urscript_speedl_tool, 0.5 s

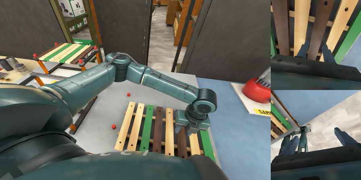R 477 260 -8, 0 100 0, 87 0 -49, 110. L 211 468 214, 0 100 -1, 98 0 -21, 41. Base. Head 30 45. Camera 520, 0 70 71, 100 0 0

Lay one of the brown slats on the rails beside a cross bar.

speedl(in_tool([0.000, 0.000, 0.000, 0.00, 0.00, 0.00]), a=5) # right
rq_move(0) # right
speedl(in_tool([0.005, -0.001, 0.032, 0.00, 0.00, 0.00]), a=5) # left
rq_move(159) # left
set_base([0.000, 0.000, 0.000])
set_head([0.00, 0.00])
